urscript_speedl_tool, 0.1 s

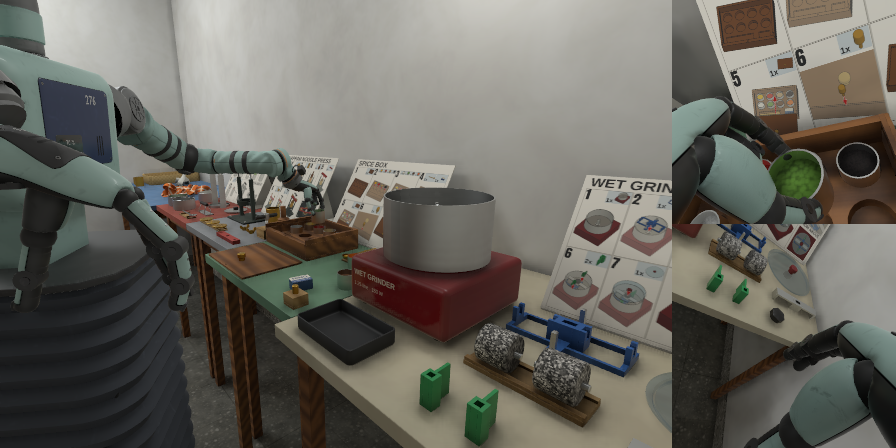R -159 103 228, 0 100 0, 99 0 10, 81, tips 13 -10 103, 18 89 104, 3 90 105. L -63 241 1139, 33 93 -19, -50 0 -87, 25, tips 12 -13 104, 14 -64 105, 6 -37 53. Base. Camera 364, -1 24 97, 100 2 0

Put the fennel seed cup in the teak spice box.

speedl(in_tool([0.000, 0.000, 0.000, 0.00, 0.00, 0.00]), a=5) # right
rq_move(0) # right
set_thumb([0.000, 0.000, 0.000]) # right
set_index([0.000, 0.000, 0.000]) # right
set_middle([0.000, 0.000, 0.000]) # right
speedl(in_tool([-0.186, -0.070, -0.044, 0.04, 0.03, -0.10]), a=5) # left
rq_move(224) # left
set_thumb([0.000, 0.000, 0.000]) # left
set_index([0.000, 0.000, 0.000]) # left
set_middle([0.000, 0.000, 0.000]) # left
set_base([0.000, 0.000, 0.00])
